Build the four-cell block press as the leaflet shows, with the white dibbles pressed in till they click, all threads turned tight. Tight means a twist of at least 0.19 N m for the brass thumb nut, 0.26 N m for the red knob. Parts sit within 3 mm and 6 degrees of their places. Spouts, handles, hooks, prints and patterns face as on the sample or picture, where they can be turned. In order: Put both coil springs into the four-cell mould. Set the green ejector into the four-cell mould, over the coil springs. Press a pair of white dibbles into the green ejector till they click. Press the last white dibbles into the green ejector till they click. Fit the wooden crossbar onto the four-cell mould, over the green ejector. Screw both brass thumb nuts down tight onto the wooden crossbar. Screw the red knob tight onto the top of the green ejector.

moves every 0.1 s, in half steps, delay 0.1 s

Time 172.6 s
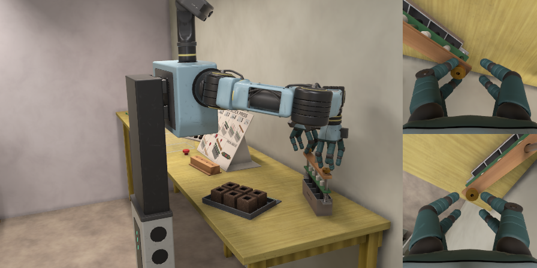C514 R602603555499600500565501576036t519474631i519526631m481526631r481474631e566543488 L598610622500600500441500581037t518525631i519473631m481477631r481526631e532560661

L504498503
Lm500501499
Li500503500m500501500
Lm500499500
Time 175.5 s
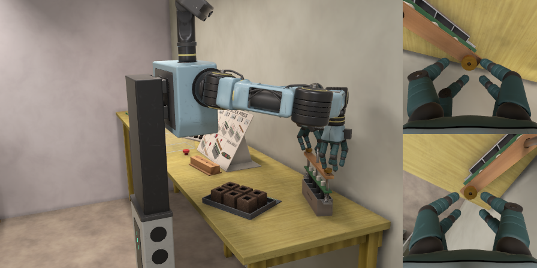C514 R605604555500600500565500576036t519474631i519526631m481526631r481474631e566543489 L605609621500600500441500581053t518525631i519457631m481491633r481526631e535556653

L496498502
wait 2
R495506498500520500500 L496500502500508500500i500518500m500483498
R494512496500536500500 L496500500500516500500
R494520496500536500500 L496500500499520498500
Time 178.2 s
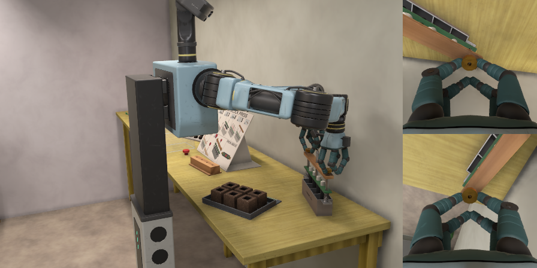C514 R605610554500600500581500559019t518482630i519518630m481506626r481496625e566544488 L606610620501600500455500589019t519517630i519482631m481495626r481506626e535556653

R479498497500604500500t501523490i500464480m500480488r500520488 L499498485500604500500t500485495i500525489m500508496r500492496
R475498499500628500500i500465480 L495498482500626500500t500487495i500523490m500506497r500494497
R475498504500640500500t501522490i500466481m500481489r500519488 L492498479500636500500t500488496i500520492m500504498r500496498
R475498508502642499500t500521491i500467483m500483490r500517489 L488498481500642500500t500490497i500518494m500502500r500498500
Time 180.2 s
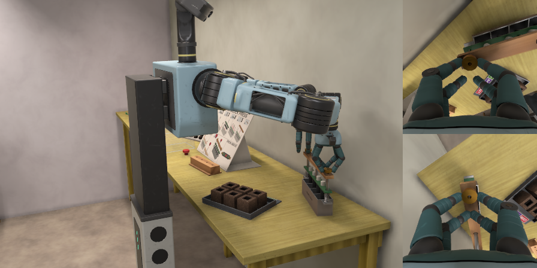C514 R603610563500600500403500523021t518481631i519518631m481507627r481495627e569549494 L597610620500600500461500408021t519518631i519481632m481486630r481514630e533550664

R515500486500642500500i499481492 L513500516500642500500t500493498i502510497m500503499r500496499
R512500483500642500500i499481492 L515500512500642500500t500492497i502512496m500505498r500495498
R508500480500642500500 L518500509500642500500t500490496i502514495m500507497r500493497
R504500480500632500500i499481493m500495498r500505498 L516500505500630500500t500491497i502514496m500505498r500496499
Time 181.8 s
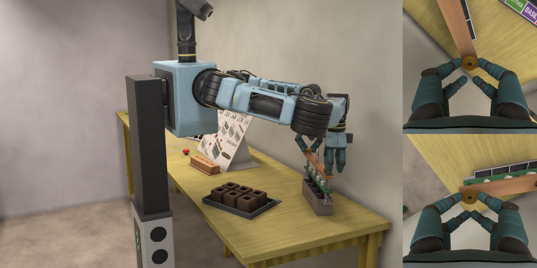C514 R606610557500600500512500599025t518479631i519521631m481509627r481493627e567550492 L603610623500600500404500528024t519520631i519479632m481487629r481513629e535547660

R496498513500420500500t500492500i500507500m500513503r500486503 L481498503500412500500t500507500i500493500m500490501r500510501
R493498517500396500500t500495500i500504500m500513503r500485503 L478496500500386500500t500505500i500495499m500490501r500509501e495512512
R489498519500380500500t500499500m500511503r500487503 L476496496500370500500i500498499m500492501r500508501
R487498518500376500500m500507501r500492502 L479496493500364500500m500495501r500505501
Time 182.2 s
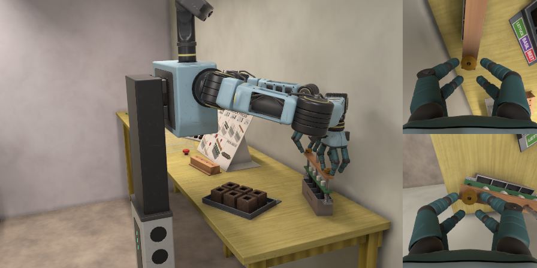C514 R606610559499600500467500594037t518473631i519526631m481520630r481481630e568550493 L600610623500600500402500478036t519526631i519474631m481479630r481522630e534548662

R486496516500374500500r500495501e506494508 L480498488500362500500i500501500m500497501
R482496513500374500500m500503500e505492506 L483498484500362500500
R480496510500374500500e504490503 L485498483500362500500
R477498507500374500500 L488498481500362500500m500499500
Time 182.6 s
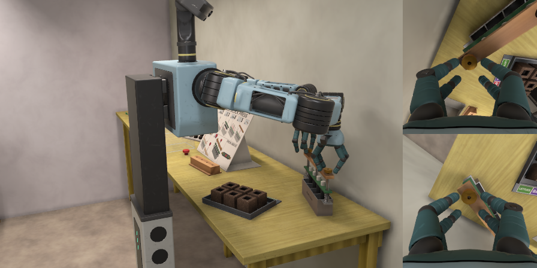C514 R604609562500600499411500546036t518474631i519526631m481525631r481475631e569549494 L597610620500600500450500414036t519526631i519474631m481475631r481525631e534550663

R477498503500374500500 L495498480500360500500
R478498500500374500500 L498498479500360500500
R479498495500374500500 L504498480500362500500
R479498493500374500500 L506498481499362498500
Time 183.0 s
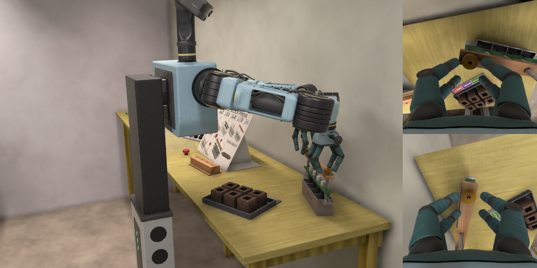C514 R600609562500600499404500473035t518474631i519526631m481526631r481475631e569548493 L597609617499600500530500405036t519526631i519474631m481474631r481525631e534551661

R481498489501374502500 L510498484499362498500
R482498487501374502500 L514498488500362500500
R487498484500374500500 L516498492500362500500
R489500483500374500500 L518500495500362500500
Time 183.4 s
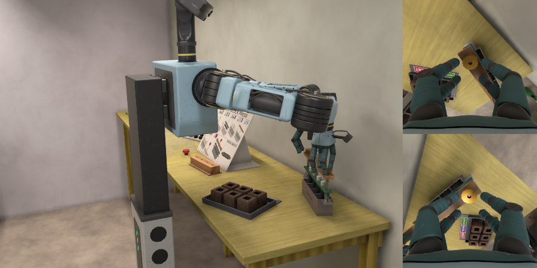C514 R597609560500600500449500414035t518474631i519526631m481526631r481475631e567547491 L599609614500600500590500457036t519526631i519474631m481474631r481525631e535552657

R495500480500374500500e494486487 L518500500500362500500
R497500481500374500500 L518500504500362500500
R502498481500374500500 L516498510502362499500
R504498482498374501500 L515498512502362499500
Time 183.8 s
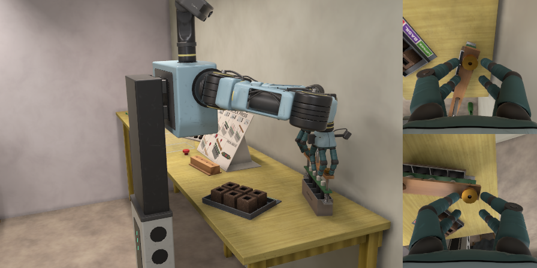C514 R597609557500600500522500402035t518474631i519526631m481526631r481475631e565545488 L603609614500600500593500538036t519526631i519474631m481474631r481525631e536552653

R508498485498374501500 L511500517500362500500
R511500486500374500500 L508500521499362498500
R513500491500374500500 L505500522499362498500
R514500493500372500500 L500500522500362500500e496512500
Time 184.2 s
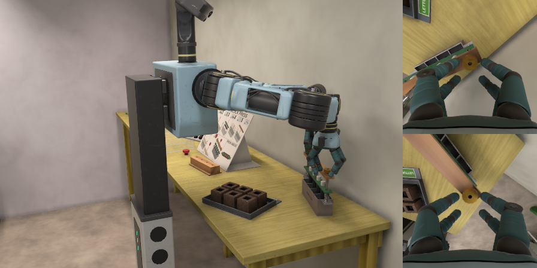C514 R599609554500600500583500444035t518474631i519526631m481526631r481475631e564545487 L606610617500600500535500594036t519526631i519474631m481474631r481525631e536552651

R517498498500372500500 L494500523500360500500
R518498500500376500500 L491500522500364500500
R514500502500394500500 L489500519500382500500
R511500504500414500500 L489498514500406500500
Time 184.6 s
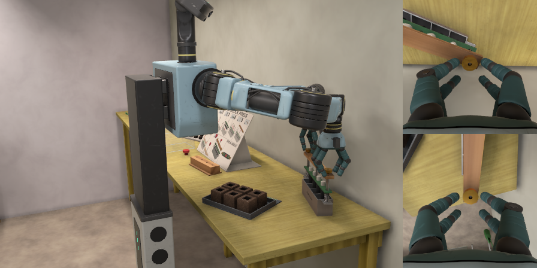C514 R602610553500600500599500515035t518474631i519526631m481526631r481475631e565545487 L605610620500600500455500589036t519526631i519474631m481474631r481525631e535555652

R504500504500446500500 L491498509500442500500
hold
hold
hold
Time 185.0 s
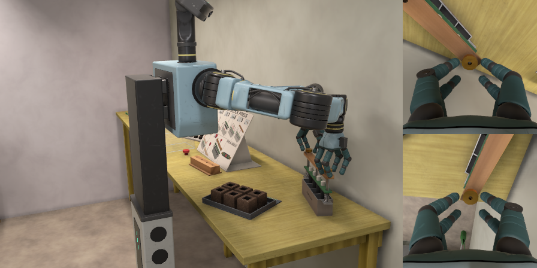C514 R604610554500600500590500544035t518474631i519526631m481526631r481475631e566545488 L605610622500600500428500570036t519526631i519474631m481474631r481525631e535556654

hold
R498498501t500505500i500494500m500496500r500505500 Lt500495500i500505500m500505500r500496500
hold
Rt500505500m500496500r500505500 L495500503t500495500r500496500
R496498502500504500500t500505500i500494500m500496500r500505500 L496500502500504500500t500495500i500505500m500505500r500496500
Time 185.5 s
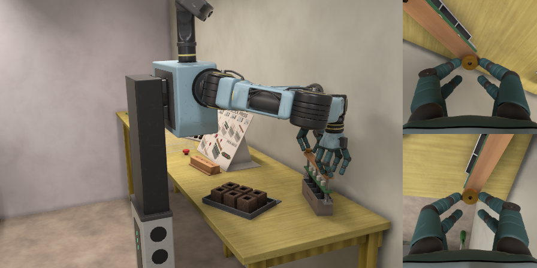C514 R604610554500600500590500544027t518479631i519522631m481523631r481478631e566545488 L605610622500600500428500570028t519522631i519478631m481478631r481522631e535556654

R493498499499524498500m500496500r500504500 L497500499500526500500t500495500m500505500r500496500
R488498499499548498500i500499499m500496500e499494498 L501498493499554498500i500499500r500496500
R483498497500580500500t501506498i500489496m500492498r500508497 L503498487499588498500t500494498i500511497m500509497r500491498
R479498499500604500500t501517492i500472486m500476489r500525488 L504498485500614500500t500482492i500529486m500526487r500474488
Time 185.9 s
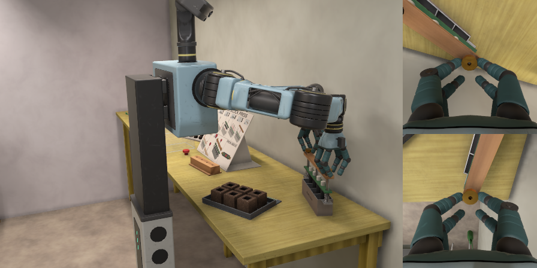C514 R603610553500600500596500528023t518482631i519520632m481518631r481483631e565545488 L605610621500600500443500582024t519519631i519479631m481483631r481518631e535555654

R479500502500620500500t500526487i500460476m500465479r500536478 L502498481500630500500t500473485i500541474m500537475r500463476
R478498505500624500500t500522489i500463479m500475485r500525484 L498498479500636500500t499476488i500536479m500526483r500474483
R478496509502626499500t500518491i500468483m500485491r500515491 L492498479499638498500t499480491i500531484m500516491r500483490
R479496513502626499500t500516493i500472486m500488494r500511494 L487498479499640498500t499482492i500529486m500513493r500486492
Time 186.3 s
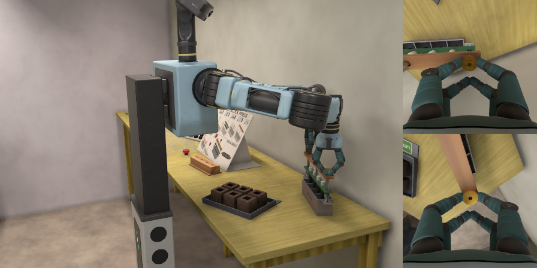C514 R600610554500600500592500460018t518484630i519518631m481506626r481496626e565545487 L606610618500600500516500599018t519516630i519482630m481496625r481506626e536553651

R482498513500628500500t500514494i500474488m500491495r500509495 L484496481500640500500t500484493i500527487m500512494r500488493
R486498516500628500500t500514495i500475489m500491496r500508496e507504510 L480496483502640499500t500485493i500525488m500511494r500489494
R489498519500628500500m500492496e512498514 L478498487502638499500t500485494i500524489
R492498520499626498500e513500516 L474498493500638500500m500510494r500490494
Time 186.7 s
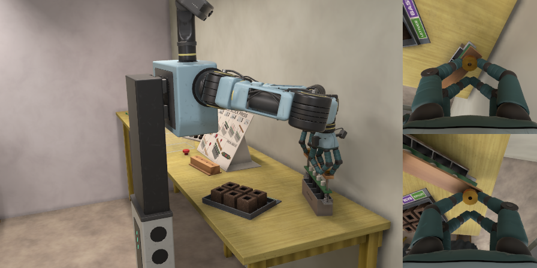C514 R597610556500600500539500408019t518483630i519518631m481507627r481495626e565546487 L604610614500600500584500554019t519517630i519482630m481495626r481506626e536552651

R495496521499626498500t500514495i500476490r500508496 L474498497500638500500t500483493i500526488m500512493r500488493
R499498521500626500500t500513495i500477491m500493497r500507497 L473498500500638500500
R504498521500628500500i500478491r500506497 L474498506500640500500
R507498519502628499500i500479491m500494497 L476498510500640500500e494502523
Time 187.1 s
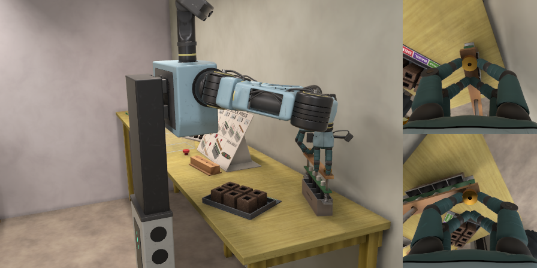C514 R597610559500600500465500406019t518483630i519518631m481507627r481495626e566546489 L600610614500600500597500475019t519517630i519482630m481495626r481506626e535552655

R510498515499626498500t500512496i500480492m500495498r500505498 L479498515500640500500
R512498514499626498500t500511496m500496498r500504498 L482498518500638500500
R514498511499626498500i501481492 L486498521500638500500
R515498508500626500500 L489496523500638500500
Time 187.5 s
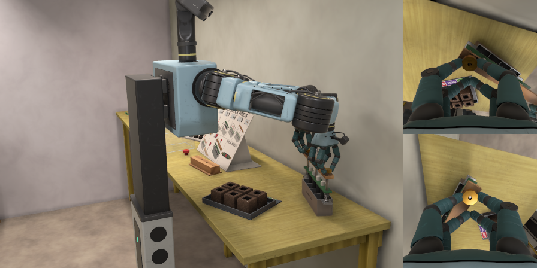C514 R600610562500600500410500456019t518483630i519518631m481507627r481495626e568548492 L597610616500600500547500411019t519517630i519482630m481495626r481506626e534552660

R517498503502626499500m500497498r500503498 L494496523500638500500
R518498500501626497500t500510496e504502509 L498498523500640500500
R516498496499628498500m500496498e504496504 L503498523500640500500
R514496493499628498500t500511496i501480492m500495498r500505498e501502502 L506498521500640500500
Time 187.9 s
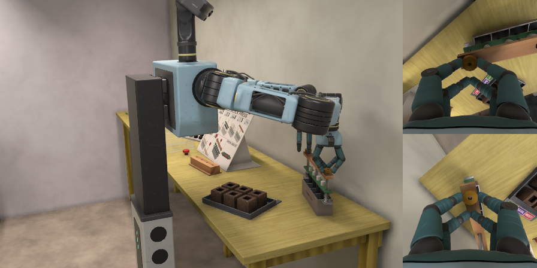C514 R603610562500600500405500530019t518483630i519518631m481508627r481495626e569549494 L597610620500600500466500406019t519517630i519482630m481495626r481506626e533550663

R512498489500628500500t500514495i501477490m500492496r500508496e501502502 L512496519500638500500
R511498486500626500500t500516494i501475489m500489495r500510495 L514496515500638500500
R505498484500626500500m500490495 L517498512499638498500
R503496483499624498500i501476489 L517498507499636498500
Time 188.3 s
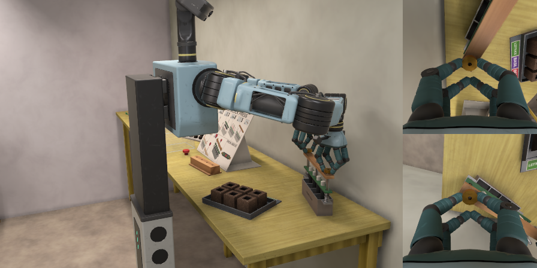C514 R606610560500600500451500587019t518482630i519518631m481507626r481495626e569549494 L600610622500600500408500461019t519517630i519482630m481495626r481506626e534549663

R499496485499608498500t500514495m500492496r500508496 L515496504499620498500
R498496487500586500500i501477490r500507496 L512496501502596499500
R496498493500552500500 L505496502502558499500
R496498497500526500500i501478491m500493497r500507497 L501496502500528500500
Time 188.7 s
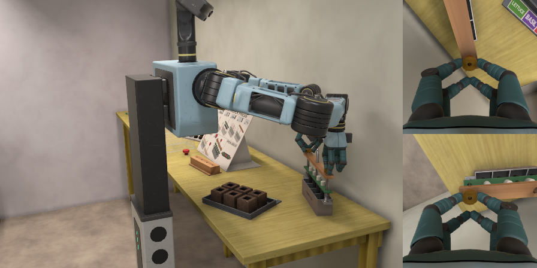C514 R606610557500600500510500599019t518482630i519518631m481507626r481495626e567550492 L603610623500600500404500528019t519517630i519482630m481495626r481506626e535547660

Rt501513495m500494497r500506497
hold
Ri501479491
Ri501479491
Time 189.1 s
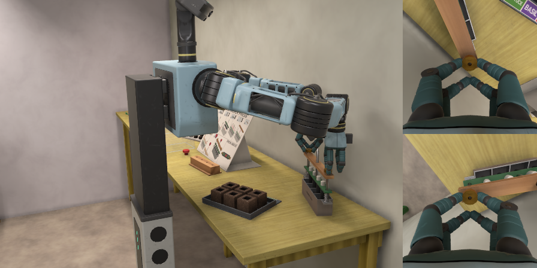C514 R606610557500600500517500598019t519483630i519518631m481507627r481495626e567550491 L603610623500600500406500535019t519517630i519482630m481495626r481506626e535547659

Rt500506498i500489496m500497499r500503499 Lt500491497i500514495m500506497r500493497
R496496500500498500500t499500500i500499500m500499500r500501500 L495498503499498498500t500499500i500499500m500501500r500501500
R496496502500484500500t500498500i500502500m500502500r500498500 L493498504499484498500t500502500i500498500m500498500r500502500
R496496506500460500500t500496500i500504500m500504500r500496500 L488498504499460498500t500504500i500496500m500496500r500504500
R497498513500428500500t500492500i500506499m500511501r500488501 L484498504500428500500t500507500i500494500m500488502r500510502
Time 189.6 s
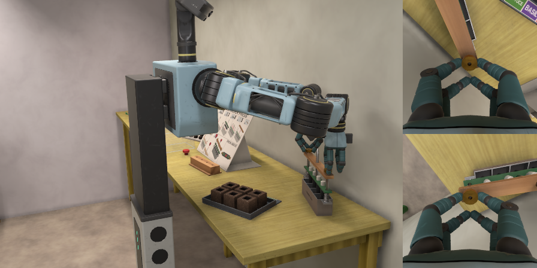C514 R606610557500600500515500599023t518481631i519520632m481508627r481494627e567550491 L603610623500600500405500533023t519519630i519480631m481494626r481508627e535547660

R496498518500398500500t500494500i500506499m500513503r500485503 L479498502500396500500t500507500i500493500m500486503r500513503
R492498520500376500500i500503500m500512503r500486504 L477498498498372501500t500504500i500497500m500486503r500513503
R486498521500366500500m500509502r500490503 L475498495498362501500m500490503r500509502
R482498518500362500500t500500501m500505502e508494512 L477498489498358501500
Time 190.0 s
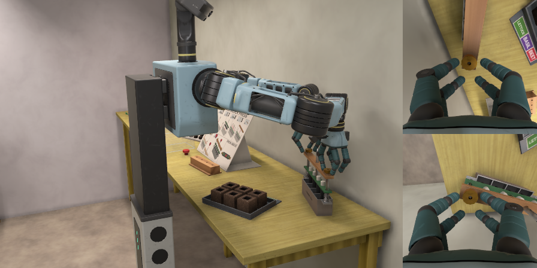C514 R606610559500600500463500593035t519474630i519526631m481520629r481481629e568550493 L600610623501600500402501479036t519526630i519474631m481481629r481519629e534548663

R480498514500362500500m500503501e506490508 L479498486500358500500m500496501r500503501e496514502
R479496511500362500500m500502501 L483498484500358500500t500500501r500502501
R477498507500362500500r500499500 L486498480500358500500
R475498504500362500500r500499500 L492496479497358499500
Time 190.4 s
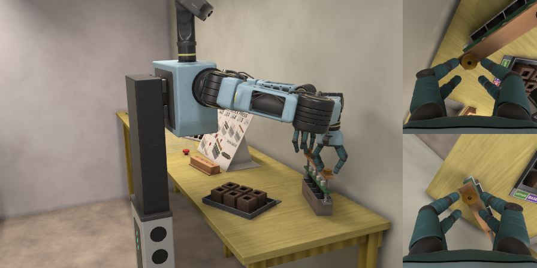C514 R603610562500600500406500535035t519474631i519526631m481525631r481476631e569549494 L597610621500600500451500413036t519526631i519474631m481475631r481525631e533550664

R475498499500362500500 L496498479497358499500r500501500
R477498494500362500500 L501498479498358501500
R478498488500360500500 L505498479500358500500
R481498485500360500500 L511498481500356500500
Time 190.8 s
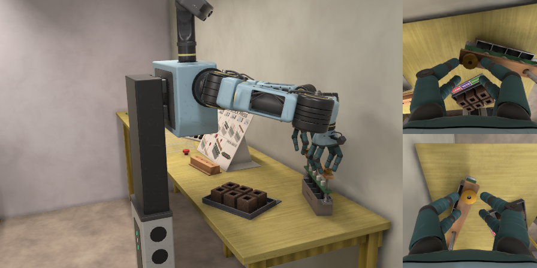C514 R599609562500600500411500455035t519474631i519526631m481525631r481475631e568548492 L597610617501600499533499406036t519526631i519474631m481475631r481526631e534551662

R485498483500362500500 L515498486500356500500
R488498481500362500500e493486486 L518498491498358501500
R494498479500362500500 L518500495500358500500
R499498480500362500500 L518500500500358500500
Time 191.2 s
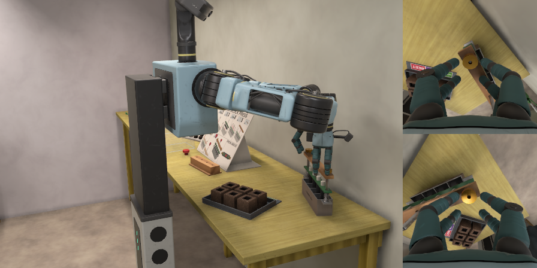C514 R597609559500600500473500404035t519474631i519526631m481525631r481475631e566547489 L600609614500600500593500463036t519526631i519474631m481475631r481526631e535552657

R502498481500362500500 L518498504500358500500
R506500481498362501500 L518498509499358498500
R509500482498360501500 L516500514499358498500
R513500487500360500500 L511500517500358500500
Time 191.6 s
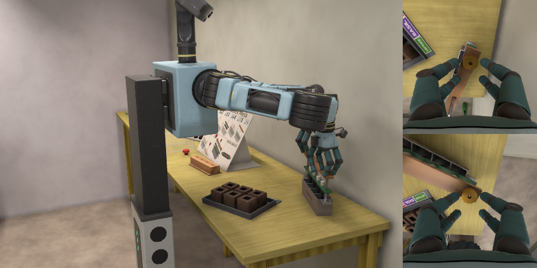C514 R598609555500600500553500415035t519474631i519526631m481525631r481475631e565545487 L603609614500600500589500546036t519526631i519474631m481475631r481526631e536552652

R516498492500360500500 L508500521500358500500
R518498495500362500500e505492506 L505500522500358500500e496510493
R520500499500362500500 L501500524499358498500
R517500503500372500500 L496500522499370498500
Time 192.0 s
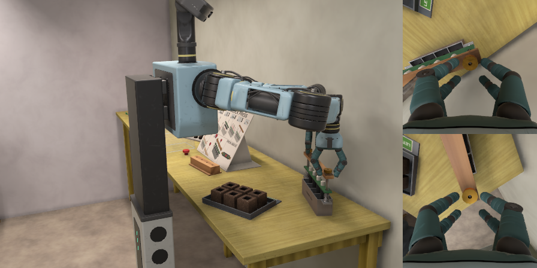C514 R601610553500600500598500482035t519474631i519526631m481525631r481475631e565545487 L606610617500600500524500597036t519526631i519474631m481475631r481526631e536553651

R513500504500392500500 L492500520498390501500
R509498504500424500500 L493500513498422501500
R504498503500458500500 L495498507500456500500
hold
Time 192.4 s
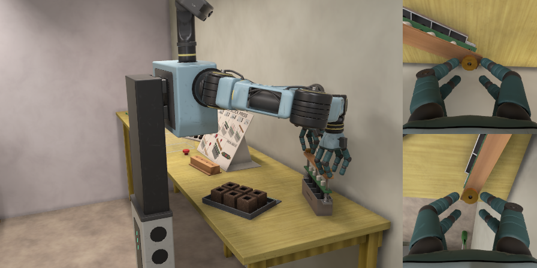C514 R604610554500600500588500547035t519474631i519526631m481525631r481475631e566544488 L605610621500600500458501591036t519526631i519474631m481475631r481526631e535555653

hold
hold
hold
Rt500506500i500495500m500495500r500504500 Lt500494499i500505500m500504500r500495500
R496498502499502498500 L496500502498502501500
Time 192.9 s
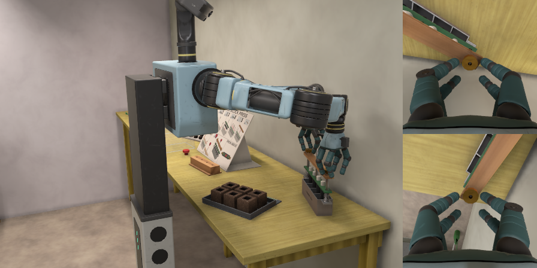C514 R604610554500600500585500553035t519474631i519526631m481525631r481475631e566544488 L605610621500600500451500587036t519526631i519474631m481475631r481526631e535555653

Rt500506500i500495500m500495500r500504501 Lt500495500r500495500
R496498502499504498500t500505500i500495500m500495500r500504501 L496498502500506500500t500496500i500504500m500504500r500495500
R493498499500526500500i500495500m500496500r500505500 L497498499500524500500t500496500i500504500r500495500
R487498497500554500500t500506498i500491497m500492497r500508497 L499498494500548500500i500504500m500504500
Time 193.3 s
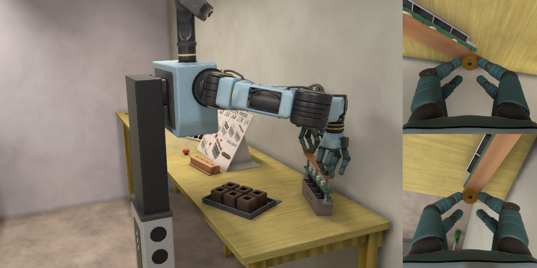C514 R604610554500600500585500552023t519481632i519521631m481520631r481479631e566544488 L605610621500600500452500588025t519520631i519479631m481479631r481521631e535555653

R483500497502588499500t500516493i500476490m500478490r500522490 L498498487500578500500t499500500i500501500m500499500r500499500
R479500497502614499500t500521489i500468483m500471484r500528484 L498498483500602500500t500488496i500519493m500517494r500482493
R476498501500632500500t500517492i500473487m500482491r500518491 L495498482499616498500t500477488i500535481m500532482r500467481
R476498505500638500500t500513494i500478490m500493497r500507497e499498498 L494498483499622498500t500472484i500540474m500537476r500464475
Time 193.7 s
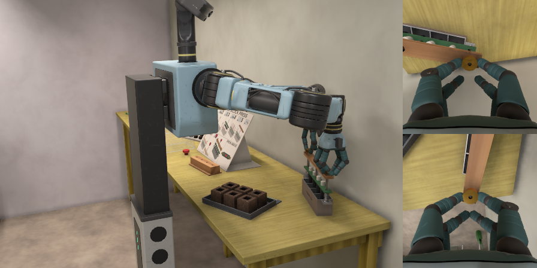C514 R602610553500600500599500510019t518484630i519519631m481505626r481494626e565545487 L606610619500600500490500599021t519518631i519481631m481483630r481515630e536554651

R478498509500640500500t500512495i500480491m500495498r500505498 L489498483499624498500t500476488i500534480m500521487r500480487
R478498513500640500500t500512496i500481492m500496498r500504498 L487498482500624500500t500481491i500530484m500516491r500485491
R481498516502640499500m500495498r500505498 L484496486500624500500t500482493i500529486m500514493r500487493
R485498519502640499500t500514495i500479491m500493497r500507497 L480496488502624499500t499483493i500527486m500513493r500488493
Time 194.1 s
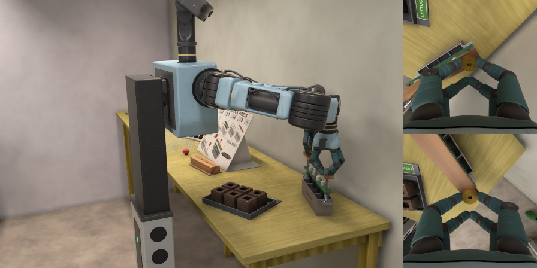C514 R598610554500600500575500434019t518483630i519519631m481506626r481493626e564545486 L605610616500600499559501581018t519516630i519482631m481494626r481504626e536553651

R490498521500640500500i500480492m500494497r500506497 L478496491499624498500t499484493i500526487m500512494r500489494
R494498523500640500500t500513495i500481492m500495497 L478498496500624500500t500485494i500524489m500510495r500490495
R498498523500640500500t500512496i500482493m500496498r500505498 L477498498500624500500i500523490m500509496r500492496
R502498521500640500500e514502520 L477498503500622500500t500486495i500522490
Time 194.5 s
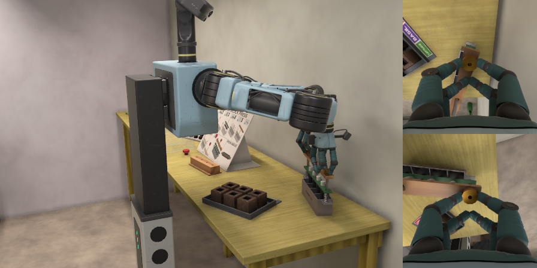C514 R597610558500600500501500400020t518483631i519519631m481505626r481493626e566547488 L602610614500600500598500520019t519517630i519482631m481493626r481504626e536552654

R507498519500642500500 L476498505500622500500i500521490m500508496r500493496
R511498517499642498500i500483493m500496498r500504498 L478498509500624500500t500487495i500521491
R515498512499640498500 L479498513500624500500t500487495i500519492m500507497r500494497
R518498509499640498500t501511496i500484494m500497499r500503499 L483498515499624498500t500488495m500506497r500495497
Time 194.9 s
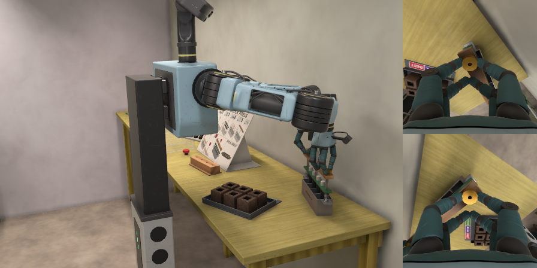C514 R598610561500600500426500432020t518482631i519518631m481506626r481493627e568547492 L599610615500600500586500449019t519517630i519482631m481493626r481505626e535552658

R518498504502640499500 L485498519499624498500
R518498500500640500500 L488498520500624500500
R517496494500640500500 L490498521500624500500t500486494i500520491m500508496r500493496
R516498492500638500500 L496498522500620500500t500484494i500523490m500510495r500490495
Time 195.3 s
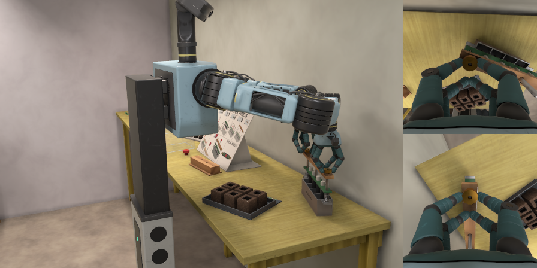C514 R602610563500600500400500509020t519482631i519518631m481506627r481493627e569549494 L597610617500600500528500404019t519518630i519482630m481493626r481505626e534551662

R512498489499620498500e501498502 L498498519500604500500t500483493i500525488m500512494r500488494
R508498489499596498500 L501498515500584500500t500482492i500526487m500513493r500487493e496500502
R504496494499558498500i500485494m500498499r500502499 L499498512500552500500r500488493
R501498497500528500500 Lt499483493i500525488
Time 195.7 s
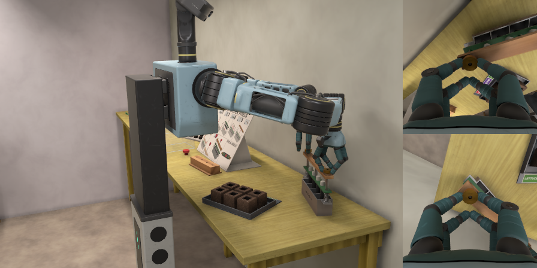C514 R605610561500600500432500573020t519483631i519519631m481506627r481493627e569549494 L597610620500600500465500406019t519518630i519482630m481493626r481504626e533550664

hold
Ri500484494
hold
Lt500483493m500512494r500489494
